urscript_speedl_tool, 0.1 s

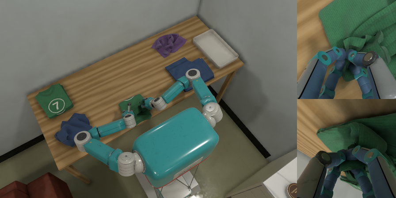R -30 1507 772, -47 78 42, -72 -6 -69, 2, tips 0 -5 123, 7 0 121, 0 11 118, -10 0 123. L -150 1509 692, -16 78 61, 76 -30 58, 0, tips 0 7 123, 8 0 124, 0 -7 123, -12 0 120. Base. Camera 2351, 0 88 47, 100 0 0

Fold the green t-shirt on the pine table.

speedl(in_tool([-0.030, -0.014, 0.019, 0.00, -0.10, -0.03]), a=5) # right
rq_move(255) # right
set_thumb([0.000, 0.000, 0.000]) # right
set_index([0.000, 0.000, 0.000]) # right
set_middle([0.000, 0.000, 0.000]) # right
set_ring([0.000, 0.000, 0.000]) # right
speedl(in_tool([0.026, 0.003, 0.018, -0.02, 0.07, 0.01]), a=5) # left
rq_move(255) # left
set_thumb([0.000, 0.000, 0.000]) # left
set_index([0.000, 0.000, 0.000]) # left
set_middle([0.000, 0.000, 0.000]) # left
set_ring([0.000, 0.000, 0.000]) # left
set_base([0.000, 0.000, 0.00])
